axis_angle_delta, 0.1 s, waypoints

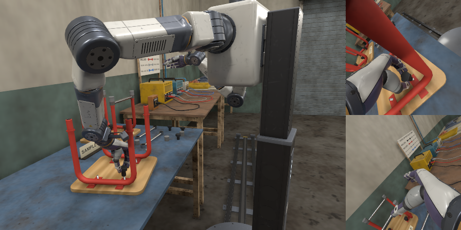R 570 -232 1190, 85 46 -25, 49 -86 11, 96, tips 15 -12 123, 21 106 124, 4 106 125, -13 107 122, -28 104 102. L 383 340 798, 0 0 -100, -23 97 0, 25, tips 15 -25 124, 23 -65 126, 7 -64 125, -10 -43 56, -22 -41 51. Base. Camera -232 844 1201, 56 -79 -25, -82 -57 -4

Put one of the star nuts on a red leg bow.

right position: 0.0 0.0 0.0
left position: 0.0 0.0 -1.5; rotation: 0.01 -0.19 -0.98 0.5; gripper: 1.0; thumb: 0.2 -1.5 -0.3; index: -0.1 1.0 -0.3; middle: 0.0 0.5 -0.2; ring: -0.1 0.1 0.0; little: 0.0 0.1 0.0
base: 0.0 0.0 0.0
